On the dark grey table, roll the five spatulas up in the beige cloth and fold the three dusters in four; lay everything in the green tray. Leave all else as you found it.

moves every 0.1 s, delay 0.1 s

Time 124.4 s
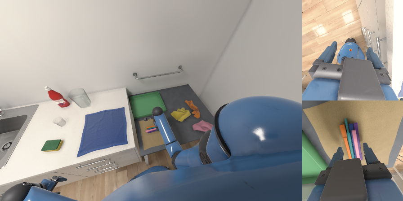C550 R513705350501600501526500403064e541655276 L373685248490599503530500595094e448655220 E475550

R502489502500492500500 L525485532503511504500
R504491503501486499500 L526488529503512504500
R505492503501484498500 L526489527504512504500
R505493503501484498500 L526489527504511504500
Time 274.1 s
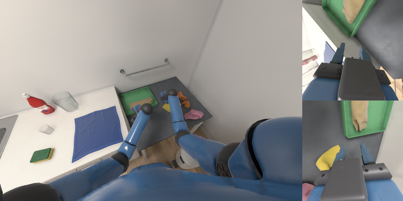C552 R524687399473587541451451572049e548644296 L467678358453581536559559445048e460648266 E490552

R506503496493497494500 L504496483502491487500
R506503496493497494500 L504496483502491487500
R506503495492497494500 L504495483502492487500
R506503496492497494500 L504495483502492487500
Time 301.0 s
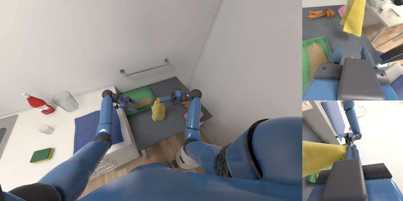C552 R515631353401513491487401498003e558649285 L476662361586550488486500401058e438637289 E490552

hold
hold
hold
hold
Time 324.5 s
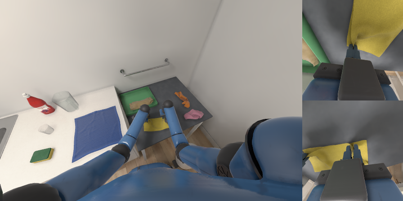C552 R531707364499599510599500515019e547651279 L485711356491599509515510402002e461643277 E490552

hold
hold
hold
R501499500
R503499500
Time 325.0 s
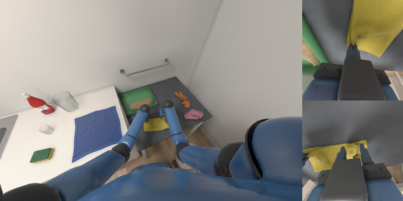C552 R531707364499599510599500515045e547651279 L485711356491599509515510402002e461643277 E490552

R506499501
R507499501
R506496501
R506491500
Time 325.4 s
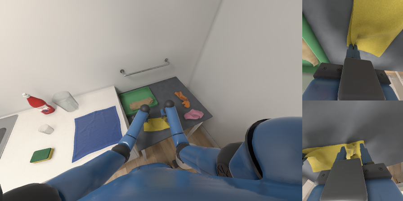C552 R533707364499599510599500515045e548651280 L485711356491599509515510402002e461643277 E490552

R505487500
R504484501
R503483501
R501484500
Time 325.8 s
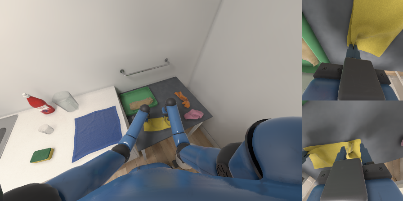C552 R535701365499599510599500515045e548651280 L485711356491599509515510402002e461643277 E490552

R500488500
R500494500
hold
hold
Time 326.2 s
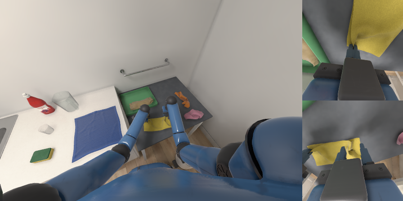C552 R536697365499599510599500515045e548651280 L485711356491599509515510402002e461643277 E490552

L500500500500500500528
hold
hold
hold
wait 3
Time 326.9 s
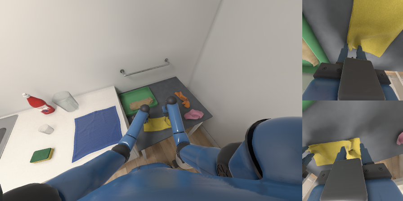C552 R536697365499599510599500515045e548651281 L485711356491599509515510402030e461643277 E490552

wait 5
R497493504501500500540 L500495501
R492486510502499500540 L499490503
R486481518503497501540 L499483503
R481478523504496501540 L499478502
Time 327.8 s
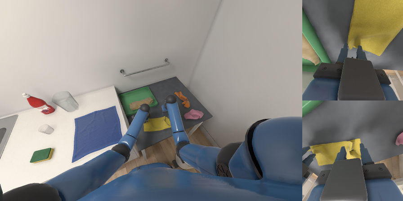C552 R534694367499599511599500515045e547650282 L485709357491599509515510402030e461643277 E490552

R479478524504496501540 L499476501501498499500
R480481522504497501527 L497476501501496497500
R482487519504497501500 L494475501502493494500
R484491516504497501500 L491474502503490491500
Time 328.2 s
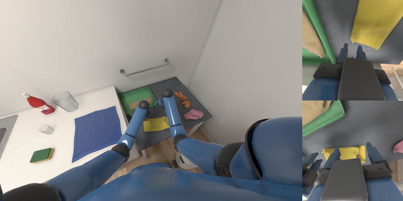C552 R526685377496598517598500521090e544647291 L484699357493599510518511402030e461644276 E490552

R485493514504498501500 L490475502503489489500
R484494513504498501500 L490475502503489489500
R484493514504498501500 L490474502504489489500
R485493514503498501500 L490474502504489490500
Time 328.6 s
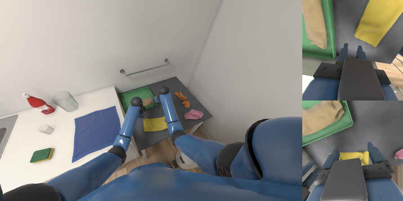C552 R518682384494597523597500524090e541644295 L480687358507599515535512407030e456646274 E490552

R485493514503498501500 L490474503503489490500
R485493514504498501500 L490474503503489489500
R485493515504497501500 L490474503503488489500
R485493514503497501500 L490474502503488489500
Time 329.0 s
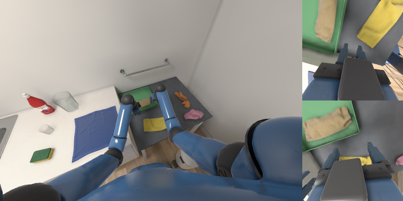C552 R512679390492596527596500527090e538641299 L476675360520595523552510415030e452647272 E490552

R485493514503498502500 L489474502504489490500
R485493514504498502500 L489474503504489490500
R485494514504498501500 L489473503504489490500
R484495513503498501500 L488474503505489491500
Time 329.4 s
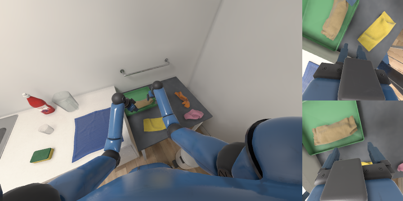C552 R505676396489594532595500531090e536638304 L471664361530590532567504426030e448648271 E490552

R482497513503498501500 L486475504507488493500
R482499513503498501500 L484476504508487496500
R482499513503499501500 L483476504509487497500
R481499512503499501500 L483476505509488497500
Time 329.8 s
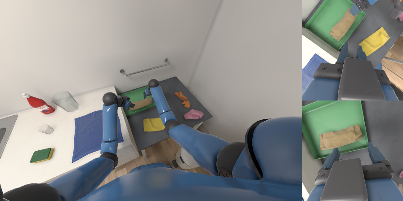C552 R497675403487593536594500534090e532635308 L465653362532583547580503440030e446649268 E490552

R481499512503498501500 L483477504509488497500
R482499513502498501500 L483477504509487496500
R482499513502499501500 L483476504509487496500
R481499513503499501500 L482476504509487497500
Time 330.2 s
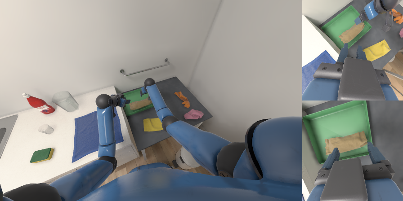C552 R489675408485591539593500536090e528630312 L457642364525573563590505458030e445650265 E490552

R482500513503499501500 L482476503509487497500
R482499513503498501500 L482476503509488497500
R481499512503498501500 L482476503509488497500
R481499512502499501500 L482475503510487497500
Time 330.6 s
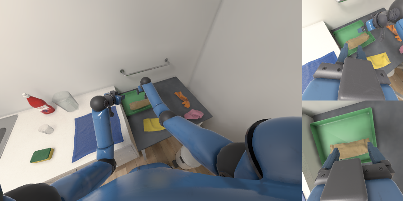C552 R481675414483589542593500538090e524624317 L449631366515563576597505477030e444650264 E490552

R482499513502499501500 L482475503510487497500
R482499513503498501500 L482477503509488497500
R485500510 L485481502507490497500
R490499507501499501500 L490486501505493498500
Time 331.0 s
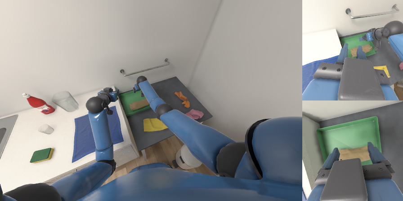C552 R473675420481587545592500540090e519614322 L441621367502551586600502496030e444650263 E490552

R495499503501500501500 L495492501503496499500
L499497500
hold
hold
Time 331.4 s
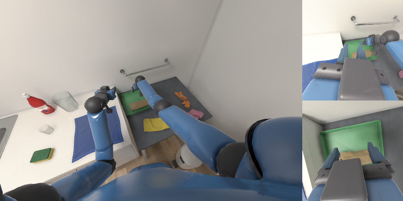C552 R470675422480587546592500540090e517610324 L438617368497546589600500503030e444650264 E490552

L502503497
L503507495
L505511492
L508514489
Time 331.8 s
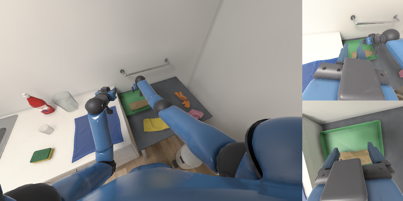C552 R470675422480587546592500540090e517610324 L439618367497546588600500503030e444651262 E490552

L509515488
L508514488
L506511491
L504508494
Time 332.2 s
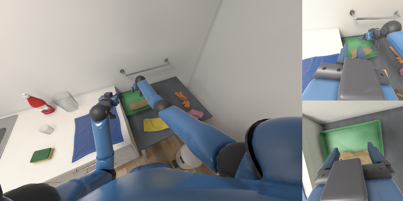C552 R470675422480587546592500540090e517610325 L442625362497546589600500503030e445653252 E490552

L502504497
L501501499
hold
hold
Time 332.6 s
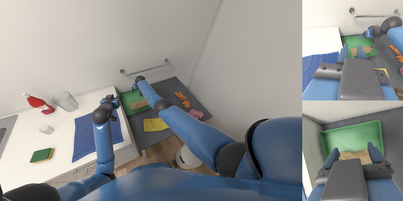C552 R470675422480587546592500540090e517610324 L443627360497546589600500503030e446654249 E490552

hold
R500503500e500504500 L500503499e500504500
R500509500e500510500 L500510500e500510500
R500516500e500517500 L500517500e500517500
R500522500e500520500 L500522500e500520499
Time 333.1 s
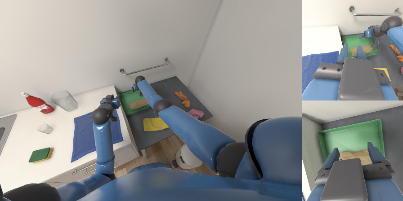C552 R470675422480587546592500540090e517609325 L443627360497546589600500503030e446653249 E490552

R500527500e500518501 L500526500e500521496
R500523501e500518501 L500523500e500520497
R500520500e500519501 L500521499e500520499
R500520500e500521500 L500520499e500520500
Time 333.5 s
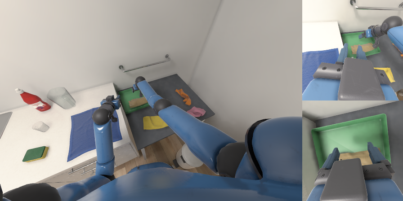C552 R470676422480587546592500540090e517608325 L443629360497546588600500503030e446653248 E490552

R500520500e500522500 L500519500e500521501
R500520500e500522500 L500520500e500521501
R500521500e500522500 L500521500e500521500
R500521500e500522500 L500521500e500521500
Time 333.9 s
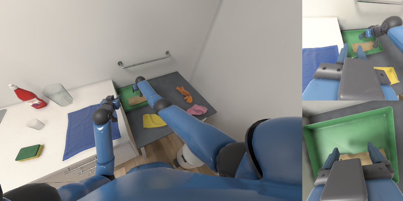C552 R470676422480587546592500540090e517608325 L443629360497546588600500503030e446653248 E490552

R500520500e500522500 L500520500e500521501
R500519500e501523499 L500519500e500521502
R500515499e501525498 L500515500e500520505
R500509499e501517498 L500508500e500513504
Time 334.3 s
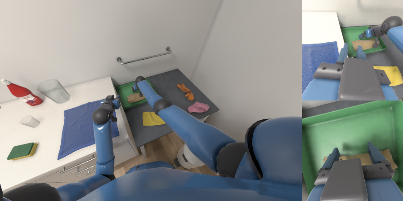C552 R470676422480587546592500540090e517608325 L443628360497546588600500503030e446653248 E490552

R500502500
L500500499
hold
hold
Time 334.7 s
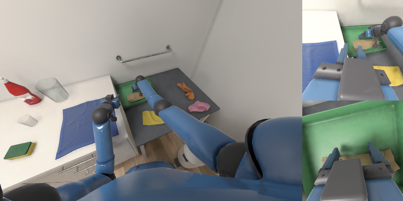C552 R470674422480587546592500540090e517610324 L443627360497546589600500503030e446654249 E490552

hold
R500501500
R500502500
R500503500
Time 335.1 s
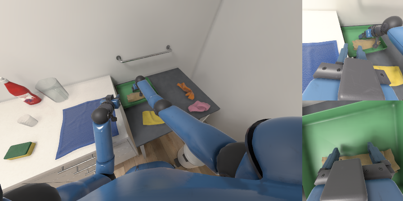C552 R470675422480587546592500540090e517610324 L443627360497546588600500503030e446654249 E490552

R500503500
R500503500
R500503499
R500503499
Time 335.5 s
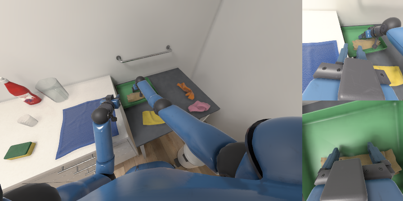C552 R470676422480587546592500540090e517609325 L443627360497546588600500503030e446654249 E490552

R500504500
R500503500
R500503500
hold
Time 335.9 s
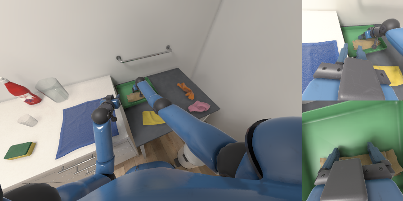C552 R470677422480586546592500540090e516608326 L443627360497546589600500503030e446654249 E490552

R500500500
hold
hold
hold
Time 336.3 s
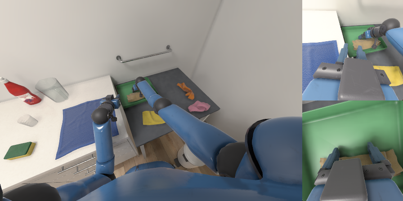C552 R470677422480587546592500540090e516608325 L443627360497547588600500503030e446654249 E490552

hold
hold
R501499498499499500500
R502498496498499499500
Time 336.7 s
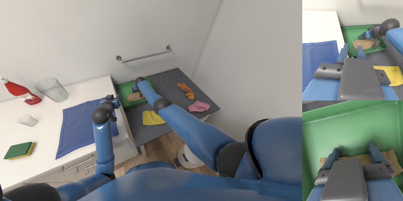C552 R470677422480587546591500541090e516608326 L443627360497546589600500503030e446654249 E490552

R504498494497500498500
R504499491496500498500
R504500490496500498500
R504501490496500498500
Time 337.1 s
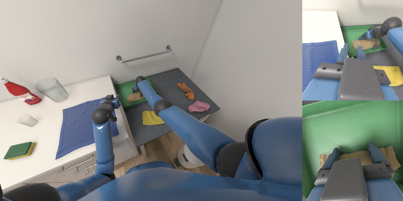C552 R471677419482589541591500541090e517610324 L443627360497546589600500503030e446654249 E490552

R504501491496500498500
R504501491495500498500
R504500490495500498500
R504500490496500498500
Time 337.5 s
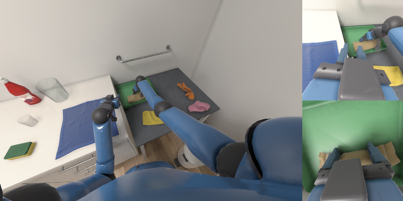C552 R473677415484592535591500541090e517612323 L443627360497546589600500503030e446654249 E490552

R504501490496500498500
R504500491495500498500
R504500490495500498500
R504500491496500498500
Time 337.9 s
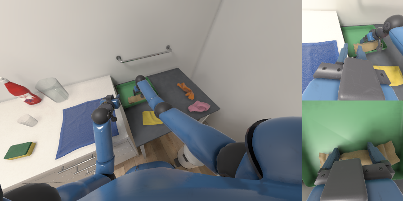C552 R475677411487595528591500541090e518613323 L443627360497546589600500503030e446654249 E490552

R503500492496500498500
R502500494
R501500497
R501500499499500500500
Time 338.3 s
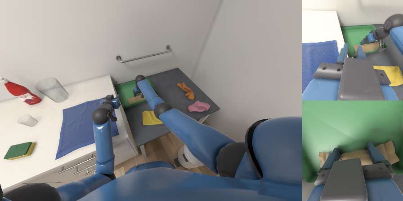C552 R476678408489596524591500541090e518614322 L443627360497546588600500503030e446654249 E490552

hold
hold
hold
hold
R501500498499500499500
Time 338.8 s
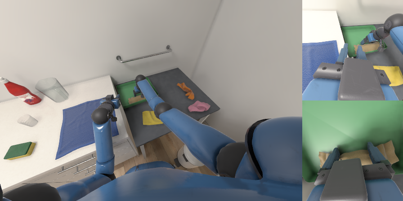C552 R476678407489597524591500541090e518614322 L443627360497546588600500503030e446654249 E490552

R501500496
R501500496498500499500
R501501496498501499500
hold
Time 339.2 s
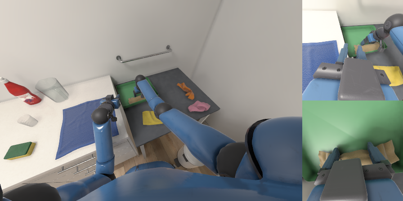C552 R476678406490597522591500541090e518614322 L443627360497546588600500503030e446654249 E490552

hold
hold
hold
R500497501
